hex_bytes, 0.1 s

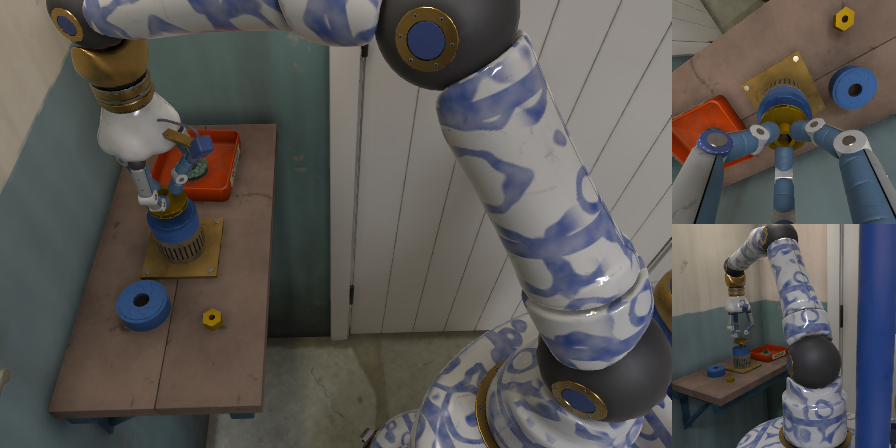R -219 505 457, 1 100 0, -85 1 -53, 11, tips 0 -13 146, 12 7 146, -12 7 146. Base. Camera 632, 0 78 62, 100 -1 0

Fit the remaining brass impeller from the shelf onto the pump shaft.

800802844800800800FFF800800800800800800800800800800800800
